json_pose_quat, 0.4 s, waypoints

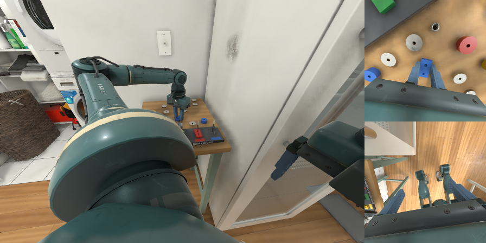R 283 56 167, 0 0 -100, 0 -100 0, 110. L 279 573 15, 0 0 -100, -52 86 0, 25. Base. Head 65 36. Camera 67 79 379, 34 73 -59, 90 -43 0
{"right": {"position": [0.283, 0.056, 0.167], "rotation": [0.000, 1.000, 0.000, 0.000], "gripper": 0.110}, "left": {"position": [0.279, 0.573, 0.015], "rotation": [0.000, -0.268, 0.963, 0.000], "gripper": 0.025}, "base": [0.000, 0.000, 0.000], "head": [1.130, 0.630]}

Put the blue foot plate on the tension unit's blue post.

{"left": {"position": [0.280, 0.570, 0.029], "rotation": [0.000, -0.270, 0.963, 0.000], "gripper": 0.018}, "head": [1.129, 0.630]}
